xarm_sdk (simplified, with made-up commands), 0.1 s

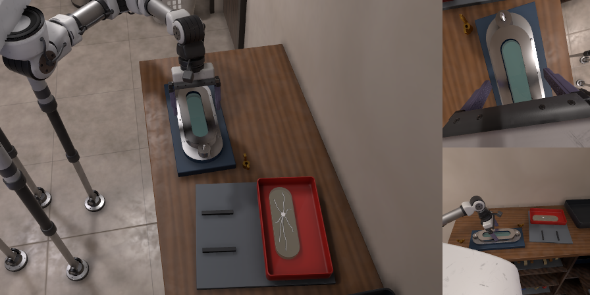R 665 6 80, 10 -33 -94, -96 -28 0, 110. Camera 813 -803 990, -6 60 -80, 99 10 1
arm.set_servo_cartesian([664.6, 5.8, 79.8, -179.7, -19.9, -73.9])
arm.set_gripper_position(848)

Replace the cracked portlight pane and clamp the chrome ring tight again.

arm.set_servo_cartesian([680.0, -7.2, 107.6, -176.8, -17.8, -83.2])
arm.set_gripper_position(539)
